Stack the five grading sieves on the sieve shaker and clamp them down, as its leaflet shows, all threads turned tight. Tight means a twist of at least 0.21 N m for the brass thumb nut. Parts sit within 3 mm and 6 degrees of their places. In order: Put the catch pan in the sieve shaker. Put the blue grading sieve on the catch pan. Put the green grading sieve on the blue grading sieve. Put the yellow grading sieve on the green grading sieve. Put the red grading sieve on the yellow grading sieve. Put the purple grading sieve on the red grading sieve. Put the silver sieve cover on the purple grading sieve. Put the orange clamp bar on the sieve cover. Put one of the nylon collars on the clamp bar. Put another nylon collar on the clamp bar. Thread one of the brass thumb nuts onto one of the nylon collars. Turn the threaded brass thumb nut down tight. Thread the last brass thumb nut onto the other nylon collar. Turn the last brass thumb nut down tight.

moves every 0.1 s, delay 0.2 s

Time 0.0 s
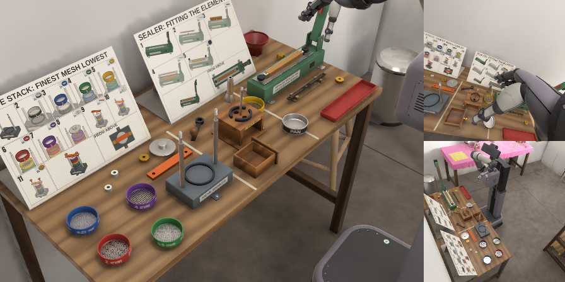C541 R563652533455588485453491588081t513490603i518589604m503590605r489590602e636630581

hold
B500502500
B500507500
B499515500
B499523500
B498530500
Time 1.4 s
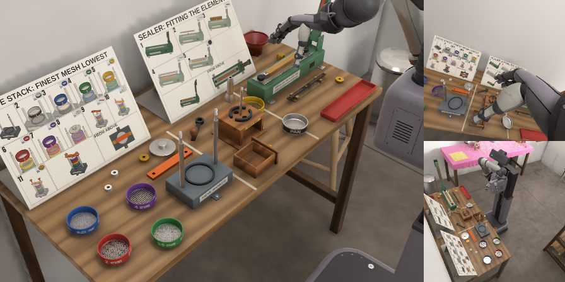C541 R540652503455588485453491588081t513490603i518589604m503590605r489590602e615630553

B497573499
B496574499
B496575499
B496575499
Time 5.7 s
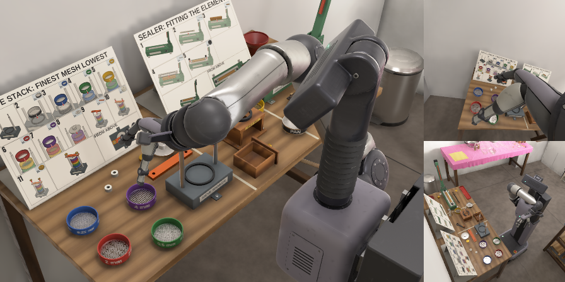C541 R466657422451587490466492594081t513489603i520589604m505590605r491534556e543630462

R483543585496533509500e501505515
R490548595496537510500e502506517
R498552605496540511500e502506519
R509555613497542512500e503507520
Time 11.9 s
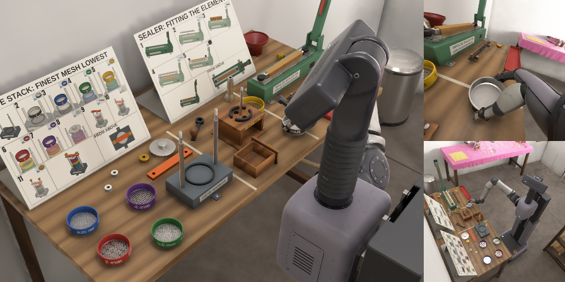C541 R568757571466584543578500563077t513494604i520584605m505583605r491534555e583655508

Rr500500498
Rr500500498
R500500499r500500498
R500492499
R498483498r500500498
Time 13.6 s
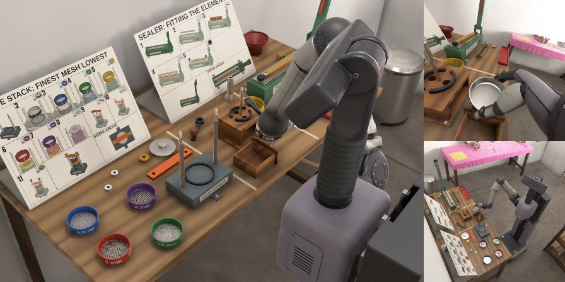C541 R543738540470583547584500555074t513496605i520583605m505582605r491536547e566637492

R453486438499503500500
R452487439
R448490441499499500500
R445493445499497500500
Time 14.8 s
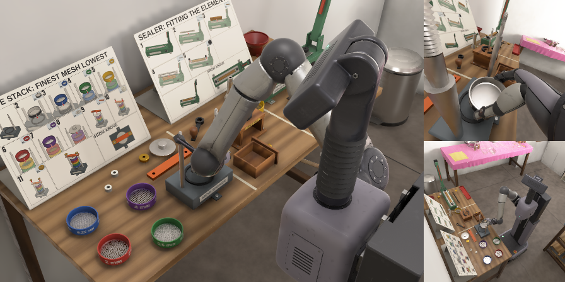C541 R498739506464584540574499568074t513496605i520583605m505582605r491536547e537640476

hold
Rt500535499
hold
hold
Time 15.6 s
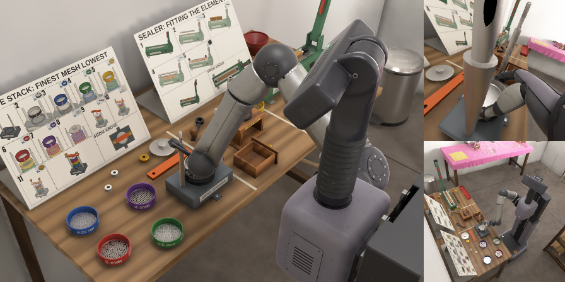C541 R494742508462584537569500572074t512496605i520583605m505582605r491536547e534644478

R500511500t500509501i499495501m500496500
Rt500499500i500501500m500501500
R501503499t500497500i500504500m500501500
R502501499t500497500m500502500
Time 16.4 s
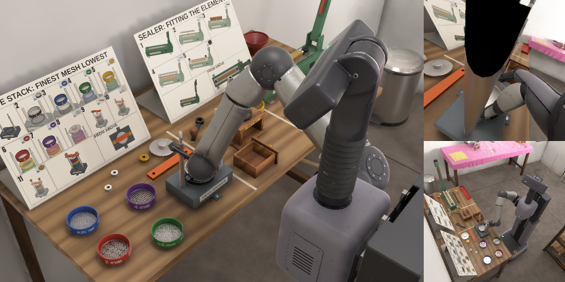C541 R495746509463586535569500572081t512492604i521587605m505587605r491536547e533647479

Rt501499500r500499504
R500499499r500499504
hold
R501498498
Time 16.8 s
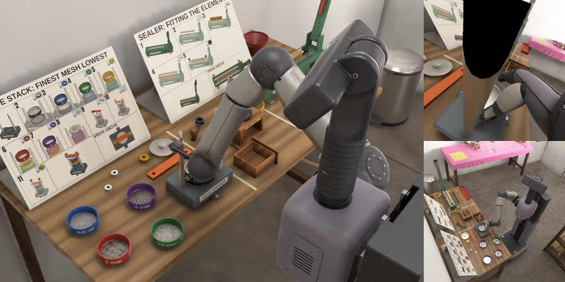C541 R495746509463586535569500572081t512489603i520589604m505590605r491534553e533647479

R507495492r500500501
R514490486
R521483479
R524477474
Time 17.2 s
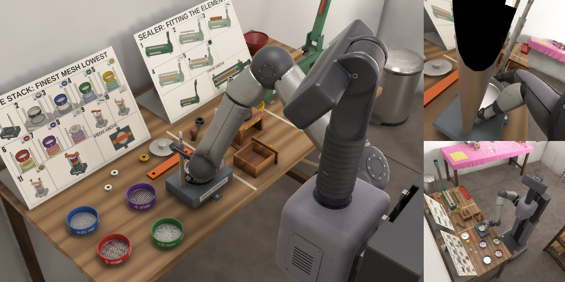C541 R496746508463586535569500572081t513489603i520589604m505590605r491534555e533646479

R518477470501498501500
R506479467501497501500
R488482459502492501500
R471484452501488501500
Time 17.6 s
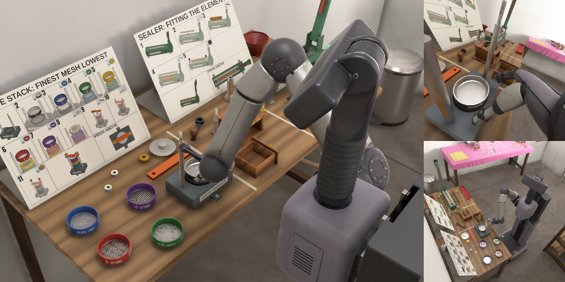C541 R502740500462585535569500573081t513489603i520589604m505590605r491534555e537640476

R457486449501481500500
R446488452500476500500
R438492460500471500500e486504482
R432496468499467500500
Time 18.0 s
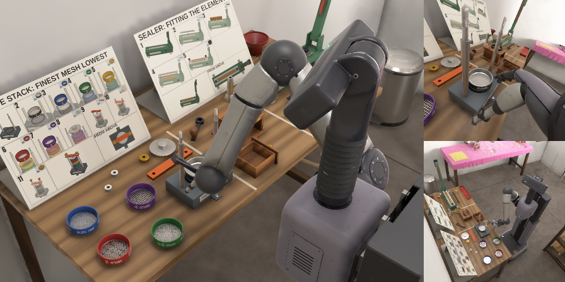C541 R495735488457585532561500580081t513489603i520589604m505590605r491534555e536637470

R428500477500465499500
R425504484500463499500
R423507492500463500500
R423510497500463500500
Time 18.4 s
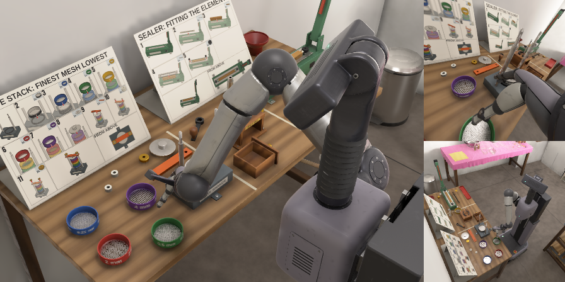C541 R472734476450585515528500596081t513489603i520589604m505590605r491534555e532640465

R423514501500464501500
R424516503500465501500
R426519505500466502500e479546523
R431520507500469503500e480550523
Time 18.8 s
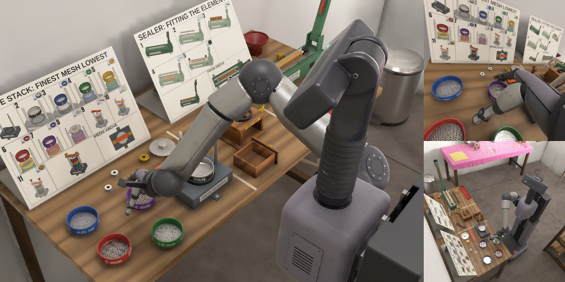C541 R448737474448585494490501600081t513489603i520589604m505590605r491534555e526647468

R443521507500474504500e483549519
R456520507499479504500
R473514504500486503500
R486508502
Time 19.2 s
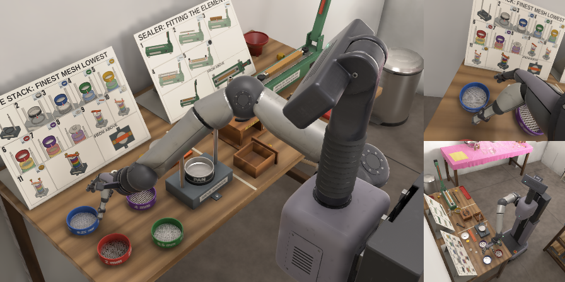C541 R428743474451584478460501591081t513489603i520589604m505590605r491534555e519661474

hold
R499501500500499501500
R500500500
hold
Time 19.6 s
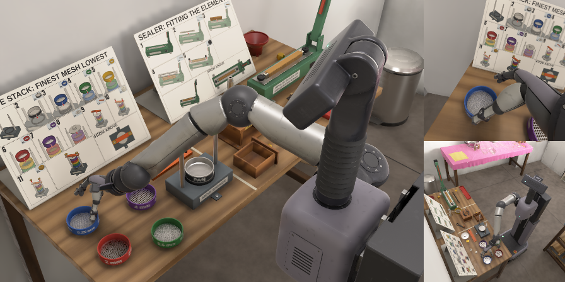C541 R423746475452583473451500587081t513489603i520589604m505590605r491534555e517668475

hold
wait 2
R497507498
R494515496
R493522495499500500500
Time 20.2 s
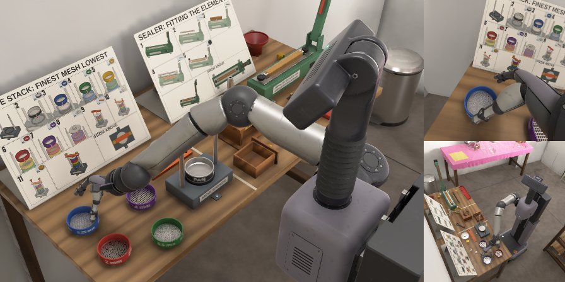C541 R423746475451583473451500587081t513489603i520589604m505590605r491534555e517668476

R494524495e493525500
R496523496e495525503
R498520498t500504501i500493501m501496500e497523505
R499514499t500510501i500492501m501489500
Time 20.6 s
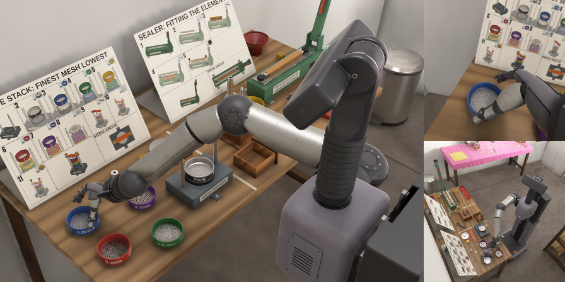C541 R421753474451583472451501587081t513489603i520589604m505590605r491534555e515674475

Ri500493501m500495500
R501504499t500501500i500499500m500495500
R501503499t499508502i500495501
Rt499520502i499488502m500490500r500500498
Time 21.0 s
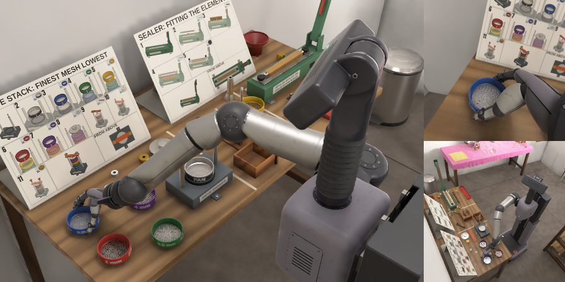C541 R420757474451583472451501587077t513494604i520584605m506583605r491534555e515679476

Rt500533501i499483502m500486500
Rt501536500i499482502m499484500r500500498
R500502499t501536499i499482501m499484499r500500498
Ri498481501r500500498
Rr500500498
R500501499r500500498
R500493499
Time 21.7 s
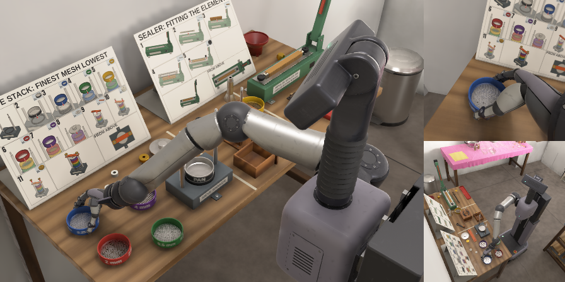C541 R420757474451583472451500587074t513496605i520582605m506582605r491534552e515679476

R501483500r500500498
R506473503
R514467508500499500500r500501498
R526467515
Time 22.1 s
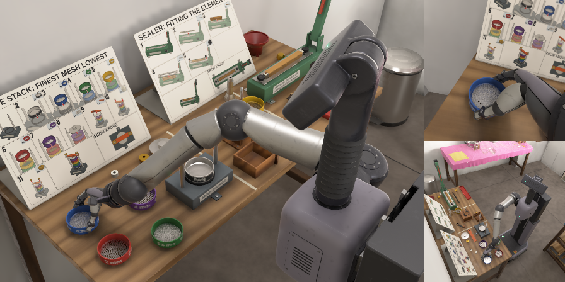C541 R420756474451583472451501587074t513496605i520582605m505582605r491534550e515678476

R536470522501498500500
R538476523500500500500t500534498m501483499r500501498
R534482521500501500500
R523489513
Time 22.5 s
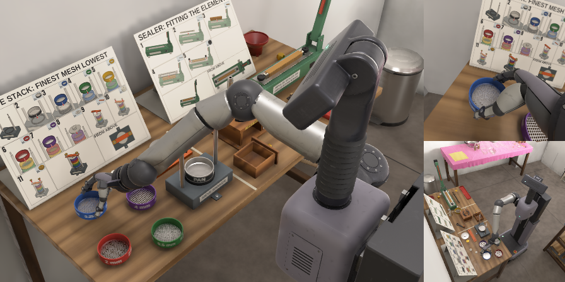C541 R428745479451583472450500587073t513496605i520582605m504582605r491535548e520668481

R513494507500501500500
Rt502533499i498483501m501484499
hold
hold
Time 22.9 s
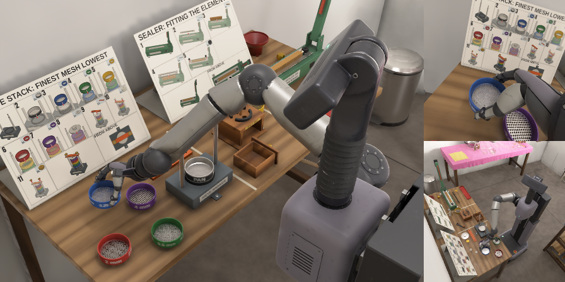C541 R435742483451583472451500587074t512496604i520582605m505582605r491536547e527662486

R500499499t502532500m501485499
Rt502531500 B500499501
Ri498484501 B495493510
B488483526
B480471544
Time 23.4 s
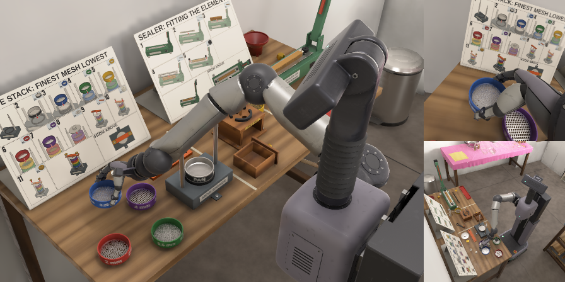C541 R435742483451583472451500587074t512496604i520582605m505582605r491536547e527662487

B475461557
B472456564
B472456564
Rt502530500m501486499 B475461558
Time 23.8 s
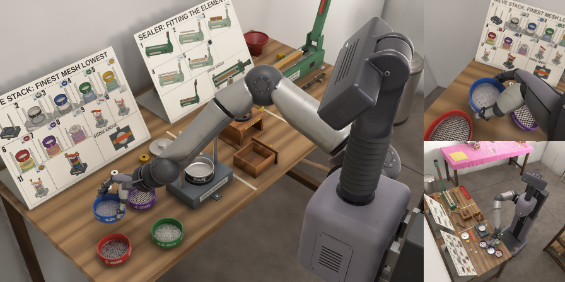C541 R439742471454583467442500581074t512496604i520582605m505582605r491536547e531661486

B480470546
B488482528
hold
hold
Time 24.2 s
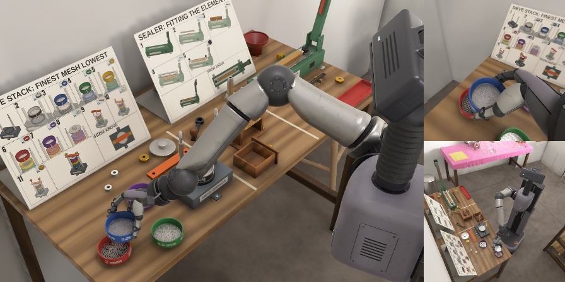C541 R450742455461583459428500570074t513495604i520582605m505582605r491536547e536662485

hold
hold
hold
hold
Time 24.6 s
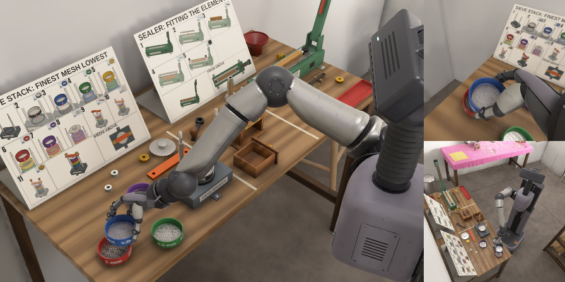C541 R449742454461583459428500569074t513495604i520582605m505582605r491536547e536662485

hold
R512497506500506500500
R525495513500513500500
R540493522500523501500
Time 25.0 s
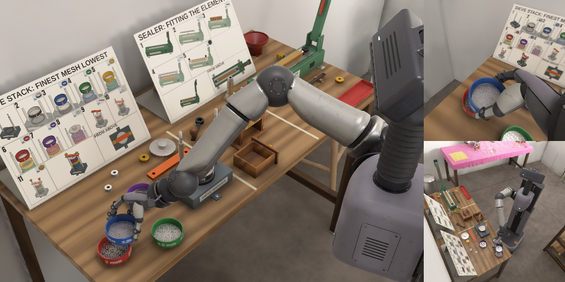C541 R449742455461583459428500569074t513495604i520582605m505582605r491536547e536662485

R551491528500530500500
R557490532500535500500
R561490533500538500500
R562490534501540499500
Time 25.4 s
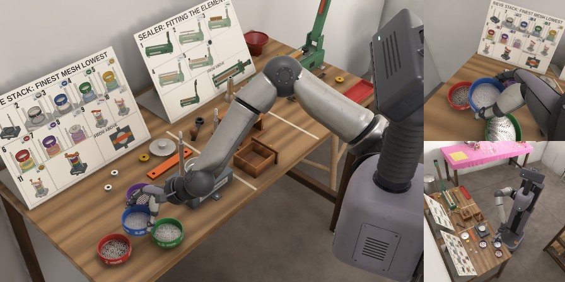C541 R461740462453582469446500584074t513495604i520582605m505582605r491536547e540657488

R562489534501540499500
R562489535501540499500
R560489537501540499500
R555489541500540499500t502529501i497485502m501487500
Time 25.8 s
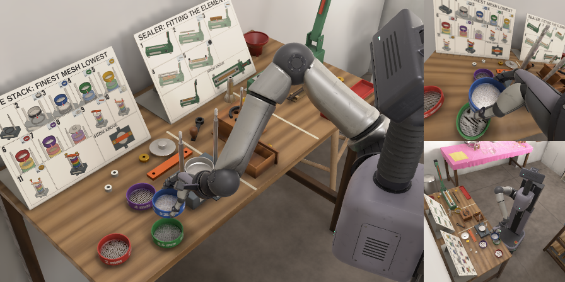C541 R479737473444583490484501599074t513495604i520582605m505582605r491536547e545650489

R548488545500539499500
R536490549500537499500
R522493551500535500500t502532499i498482501m502484499
R506499551501533500500t501534499m502482499
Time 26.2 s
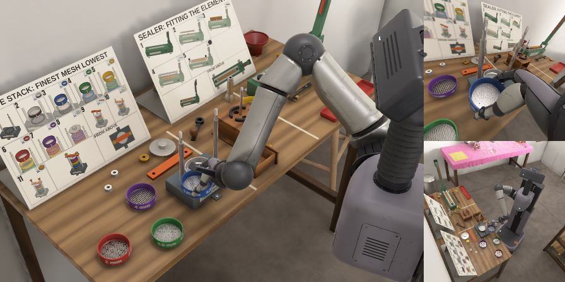C541 R494734484445583511520501598074t513496604i520583605m505582605r491536547e550646492

R493505548501531500500t501535499i498482501
R486509538501527500500
R485511527500522500500
R490509516500514500500
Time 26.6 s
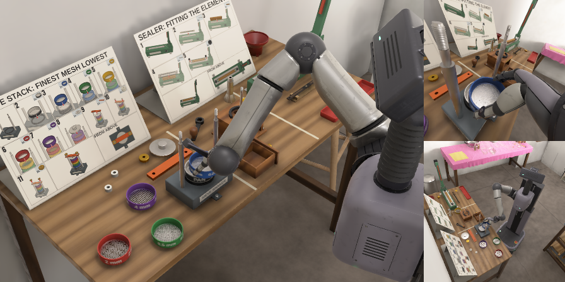C541 R497734502453583531556500583073t514496605i520581605m506582605r491536547e552648496

hold
hold
hold
R500499499
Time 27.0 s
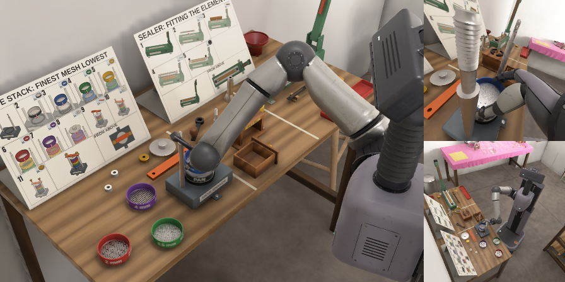C541 R494737508459583538568500573073t514496605i520581606m506582605r491536547e548653496

hold
hold
R500501499498500497500
R499504500497500494500
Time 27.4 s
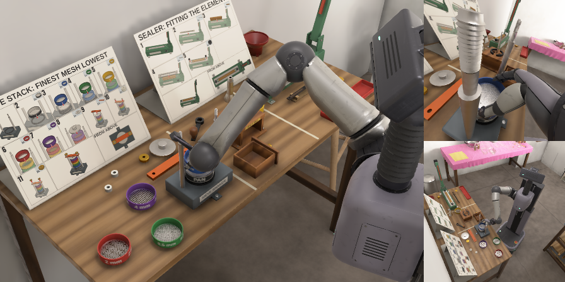C541 R494737508459583538569500573073t514496605i520581606m506582605r491536547e547654496

R499508500497501494500
R500511500t500527501i498487501m501487500
R500509499499500498500t500509501i499495501m500496500
R501506499t500499500i500501500m500501500
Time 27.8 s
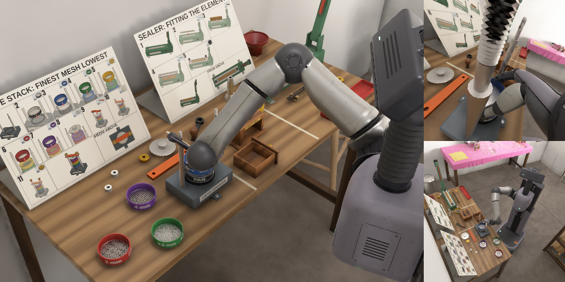C541 R494738508463586536569499572073t514496605i520582605m506582605r491536547e547655497

Rt500498500i500502500m500502500
R502501499t500497499m500503500
Rt500497499i500504500m500504500
Rt500496499i500505499m500504500r500499504
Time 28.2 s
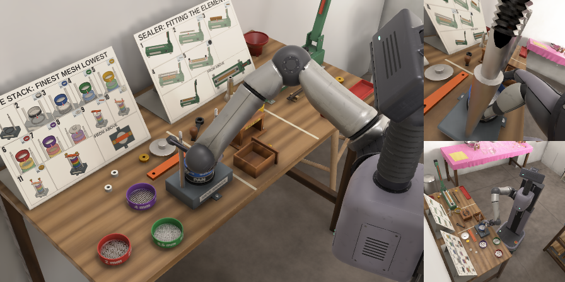C541 R494740508464586536569499572078t513493604i520583605m505585605r491536547e546656497

R501499499m500503500
Ri500502499r500499504
Rt499500500r500499505
hold
